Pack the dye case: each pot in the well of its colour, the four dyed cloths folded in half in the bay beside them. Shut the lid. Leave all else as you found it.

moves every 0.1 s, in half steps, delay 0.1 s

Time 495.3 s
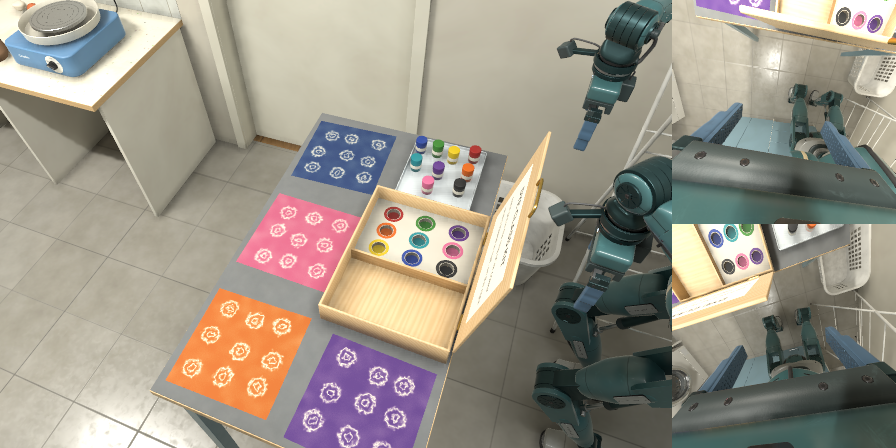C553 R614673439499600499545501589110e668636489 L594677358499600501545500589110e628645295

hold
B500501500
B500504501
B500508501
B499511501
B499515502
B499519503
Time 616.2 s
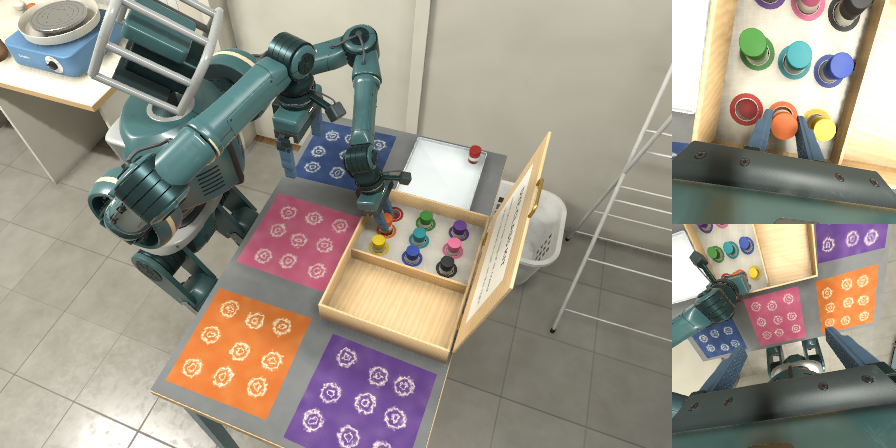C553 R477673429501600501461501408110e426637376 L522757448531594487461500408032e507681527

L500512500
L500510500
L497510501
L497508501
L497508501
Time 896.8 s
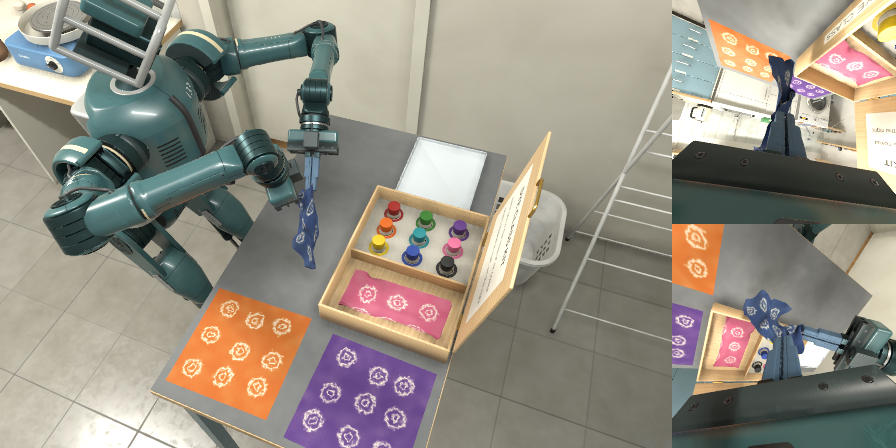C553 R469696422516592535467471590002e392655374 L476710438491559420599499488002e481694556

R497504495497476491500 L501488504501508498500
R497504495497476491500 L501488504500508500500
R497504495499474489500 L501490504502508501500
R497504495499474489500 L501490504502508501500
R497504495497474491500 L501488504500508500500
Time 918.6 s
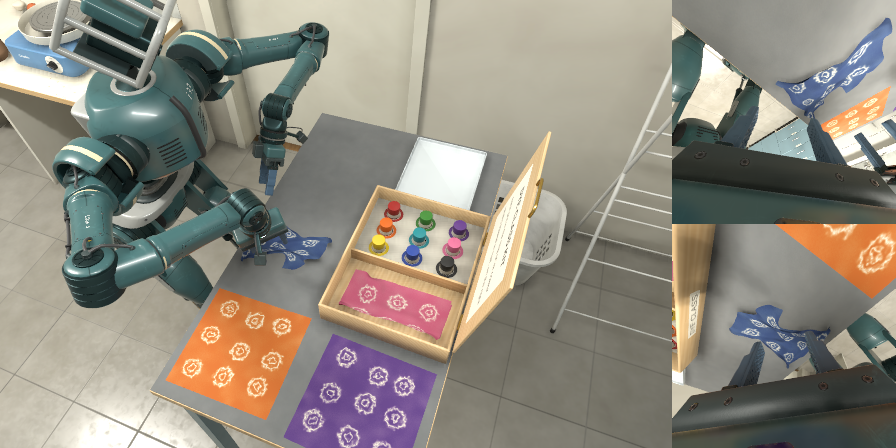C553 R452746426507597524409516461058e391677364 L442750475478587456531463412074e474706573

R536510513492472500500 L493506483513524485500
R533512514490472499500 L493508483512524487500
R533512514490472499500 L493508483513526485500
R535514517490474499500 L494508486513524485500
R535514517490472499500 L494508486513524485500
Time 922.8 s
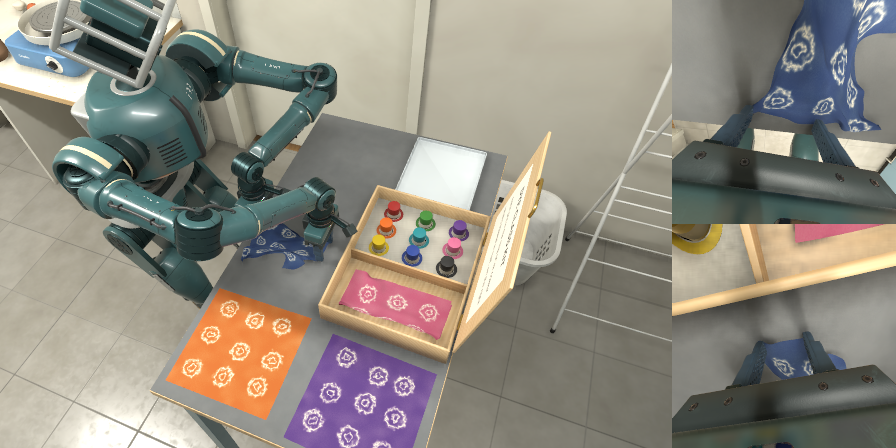C553 R481770439500600499463500407052e427689393 L438770461500600500454500411083e481703522

R500520500 L500520500
R498522499
hold
L500516500
R498520499
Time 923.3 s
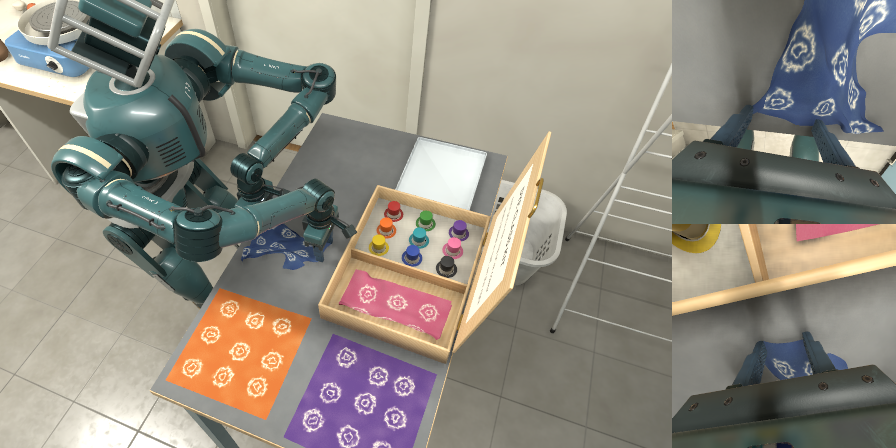C553 R481771439501600500463501407051e427690393 L438770461502600500454501411083e480704522

L500514500
R498518499
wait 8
R500518500499500502503
R502518501499500502506
R506518500 L499514502
R508518496500500500505 L499514502501498503503
R511518497 L499514504
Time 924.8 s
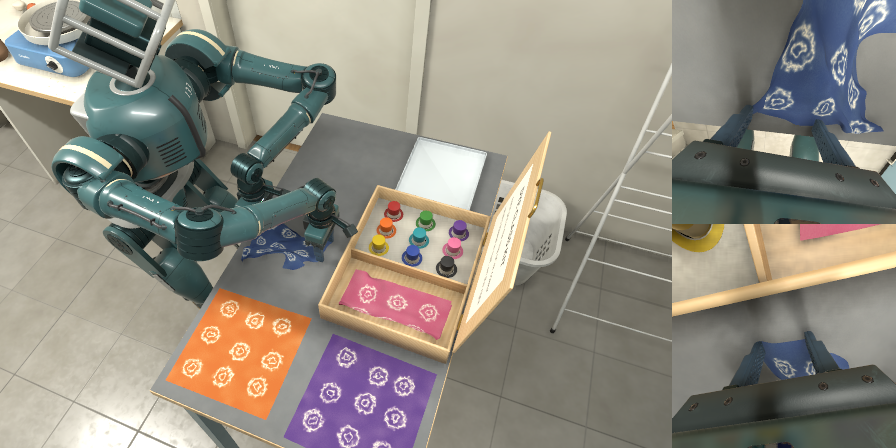C553 R481771440500600501463501407056e428690394 L438770461502600500454501411083e481704522

R513518498500500500505 L498514506501496503500
R515518498
R516518497501500498505 L498514508501496503503
R517518499 L498514508
R518518497499500497504 L498514508501498503503
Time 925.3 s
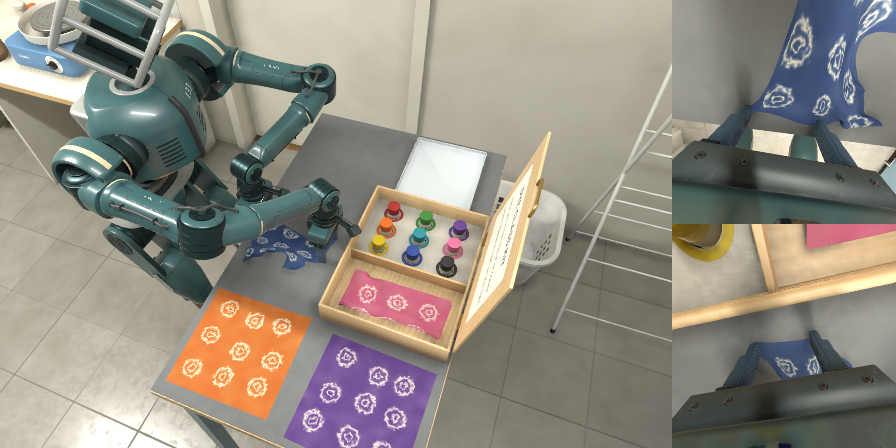C553 R484771440500600501463501407070e429691395 L437770461502600500456500410087e481704522

R517518499 L497514510501496503500
R515518498500500500506 L497514510501496503503
R517518499 L497514510
R515518498501500498505 L497514510
R516518501 L495514509501496504500
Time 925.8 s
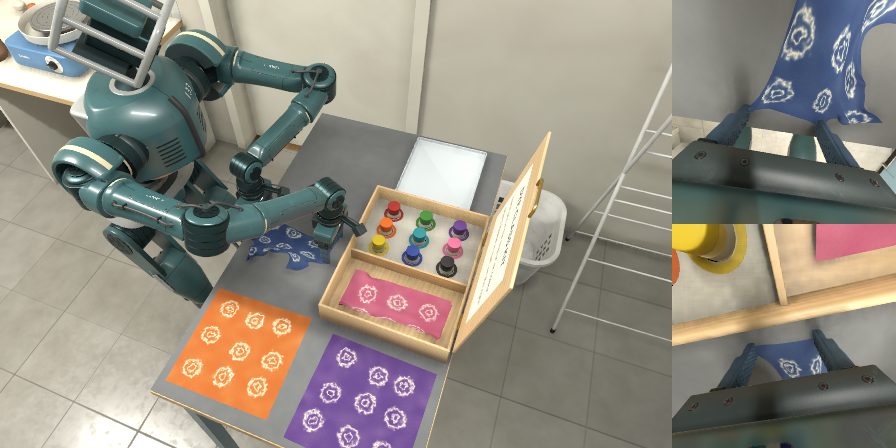C553 R487771441500600501462501407078e430692398 L437770462502600499458500409091e481704522

R517518499499500497505 L495514509503496505504
R517518499 L495514511503496505500
R517518499501498498506
R517518499 L497514510501496503500
R516518497 L496514511
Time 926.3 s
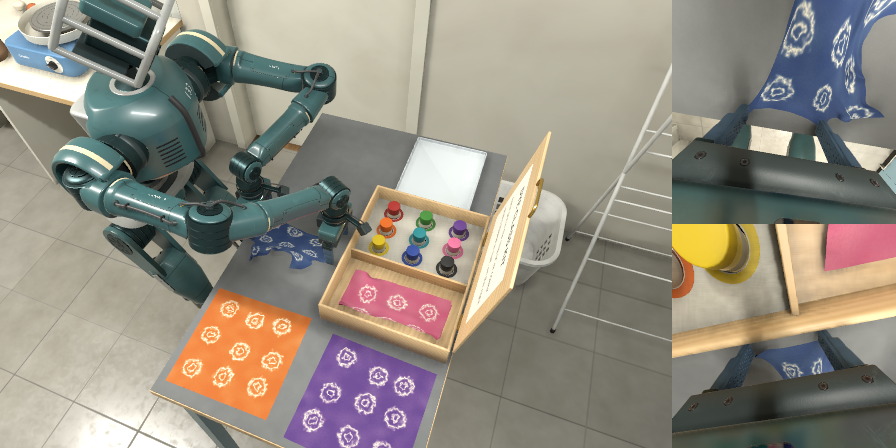C553 R489771442499600502463501407092e431693400 L437770463502600500460500408094e481704522

R515518498
R517518499501500496504 L497514510501498504503
hold
R511518497499500497500
hold
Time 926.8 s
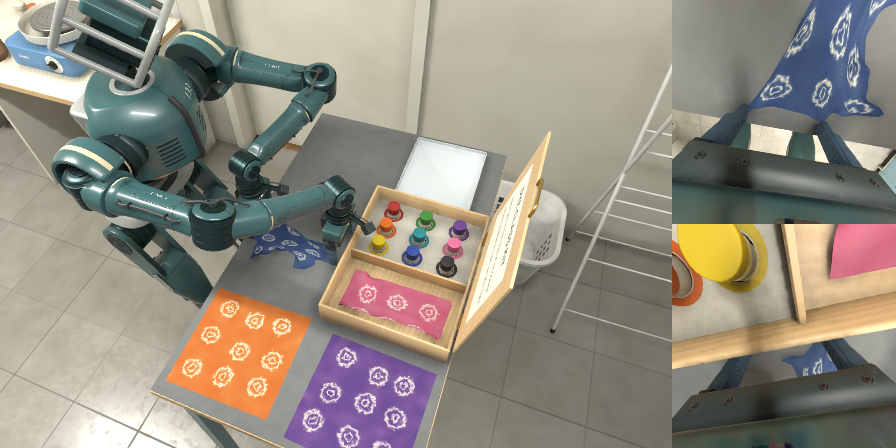C553 R491771442499600500462500407095e432694402 L436770463502600499461500408096e481704523

L498514506501498504500
hold
hold
hold
hold
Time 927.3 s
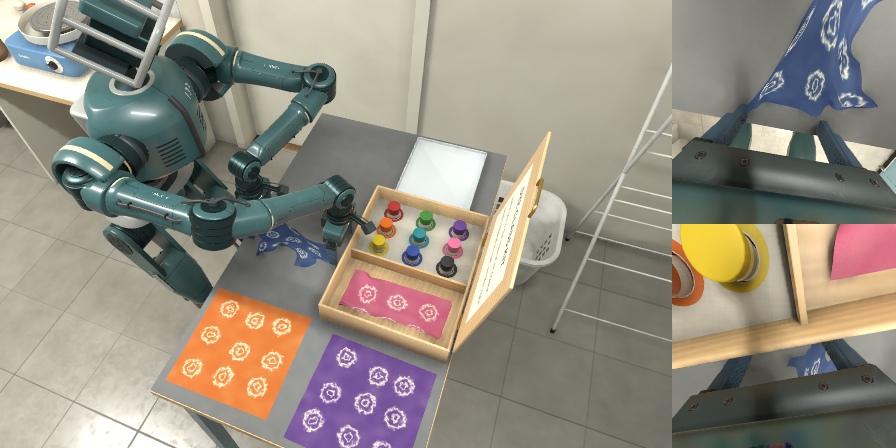C553 R492771442499600500463500407095e432694402 L436771463502600500461501408096e481704522

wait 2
R504514499 L499508504
R502508501 L499502502
R500498500 L502492501
R502486501 L502484501
R503478499 L500484500
R499476497 L498490499
